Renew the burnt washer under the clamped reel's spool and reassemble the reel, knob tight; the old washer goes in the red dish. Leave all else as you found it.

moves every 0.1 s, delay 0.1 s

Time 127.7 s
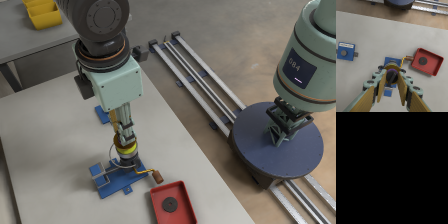C553 R471640342500600500545500411030e548481392

R499500500500543500500
R499500500500543500500
R499500500500543500500
R499500500500543500500
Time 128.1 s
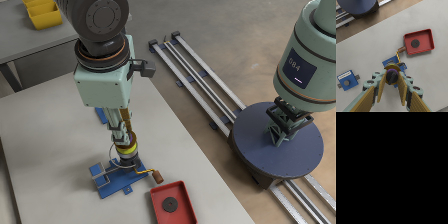C553 R471640342500600500485500401030e548481392

R499500500500544500500
R499500500500543500500
R499500500500543500500
R499500500500543500500
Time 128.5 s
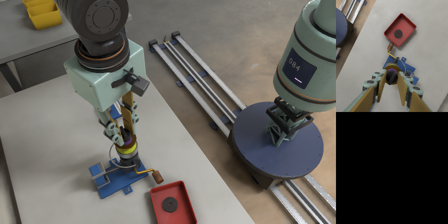C553 R471640342500600500424500435030e548481392

R499500500500543500500
R499500500500543500500
R499500500500544500500
R499500500500543500500
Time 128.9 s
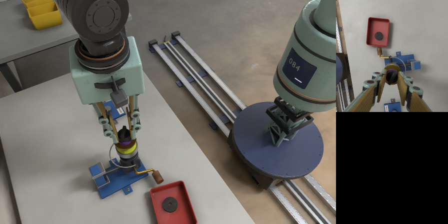C553 R471640342500600500401500483030e548481392

R499500500500543500500
R499500500500543500500
R499500500500543500500
R500500500500537500512
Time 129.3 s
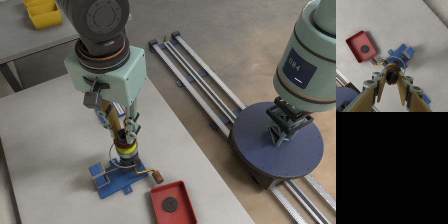C553 R471640342500600500410500544030e548481392

R500500500500521500500
hold
hold
hold
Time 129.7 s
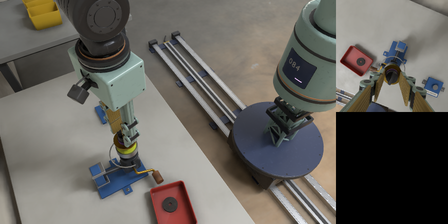C553 R471640342500600500431500572043e548481392

hold
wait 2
R500500500500483500500
R500500500500465500500
R500500500500457500500
